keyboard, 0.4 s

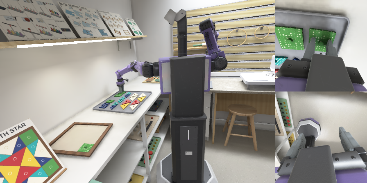R 693 241 1475, 0 100 0, 99 0 -11, 94. L -241 534 1662, 0 100 0, 48 0 88, 32. Base. Camera 564, -3 32 95, 99 11 0

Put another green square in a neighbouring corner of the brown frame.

L> r2 x32
